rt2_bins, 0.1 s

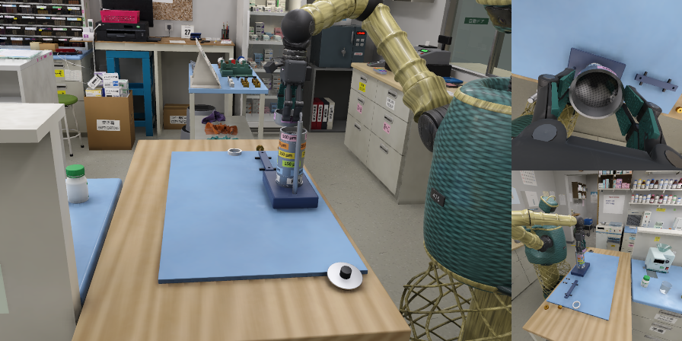R 541 -254 267, 4 0 -100, -3 -100 0, 75. Base. Camera 847 945 581, -17 -91 -37, -99 16 4

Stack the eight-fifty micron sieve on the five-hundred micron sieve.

0 124 128 125 130 126 128 106 128 128 128
